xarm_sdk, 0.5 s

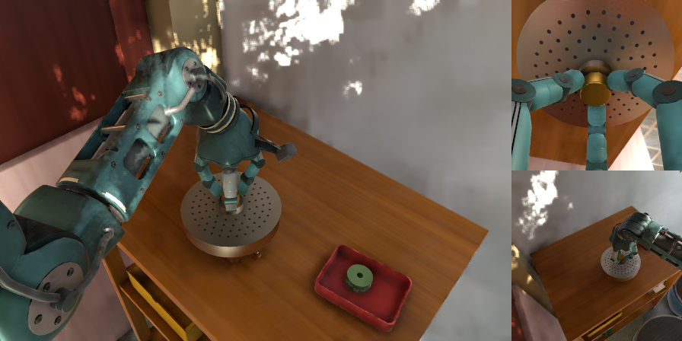R 473 103 116, 0 0 -100, -96 27 0, 27, tips 0 -23 153, 18 10 153, -19 11 153. Camera 152 -213 583, 57 46 -68, 64 -77 0
arm.set_servo_cartesian([473.3, 102.7, 116.1, 179.8, 0.1, -105.6])
arm.set_gripper_position(157)
arm.move_thumb(0.0, -22.6, 152.7)
arm.move_index(18.0, 10.4, 152.7)
arm.move_middle(-19.4, 11.2, 153.0)

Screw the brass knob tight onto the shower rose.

arm.set_servo_cartesian([473.6, 103.3, 116.2, 180.1, -0.1, -156.9])
arm.set_gripper_position(53)
arm.move_thumb(0.0, -7.8, 145.6)
arm.move_index(-0.4, 0.1, 142.4)
arm.move_middle(-0.4, 0.2, 141.8)
